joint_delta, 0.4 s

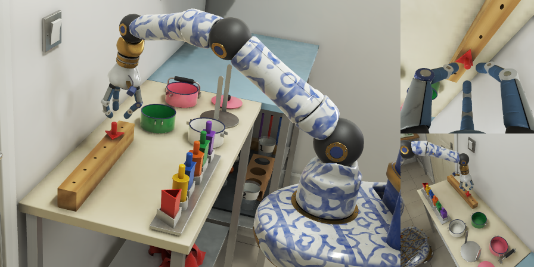R joints 24 51 -32 63 28 64 -35, 541 -403 144, 12 -10 -99, 93 -33 14, 37, tips 0 -26 147, 23 13 146, -23 13 147. Torso joints 509. Base. Camera 612 1194 885, -17 -88 -44, -98 14 10

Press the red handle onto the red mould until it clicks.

R516524507467507497502501t500501500i499500500m501499500 B500500500
